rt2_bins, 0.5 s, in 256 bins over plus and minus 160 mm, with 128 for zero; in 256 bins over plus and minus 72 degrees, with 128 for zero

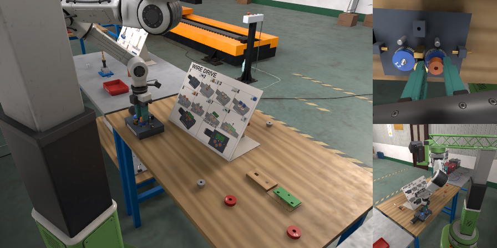R 407 195 84, 0 0 -100, -15 -99 0, 29. Base. Camera -356 -567 695, 70 48 -52, 57 -82 0

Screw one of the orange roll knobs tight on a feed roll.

0 128 127 132 129 127 199 175 128 128 128
